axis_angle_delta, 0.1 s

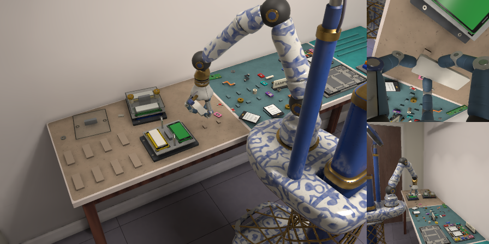R 405 198 95, 0 -1 -100, 100 -10 0, 39, tips 0 -29 132, 24 13 132, -24 13 132. Base. Camera -546 916 1046, 64 -42 -64, -57 -82 -4

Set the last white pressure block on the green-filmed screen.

position: -1.1 6.0 -0.8; rotation: -0.01 0.00 -1.00 1.0; gripper: 2.5; thumb: 0.0 0.3 -0.1; index: -0.8 -0.3 -0.4; middle: 0.9 -0.2 -0.3
base: 0.0 0.0 0.0
